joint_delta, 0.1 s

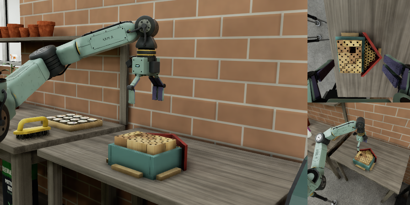R joints -40 112 71 89 -113 -108 28, 717 -78 207, 0 0 -100, 99 11 0, 120. Torso joints 617. Base. Camera -19 -880 360, 69 71 -14, 72 -69 3

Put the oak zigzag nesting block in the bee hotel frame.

done
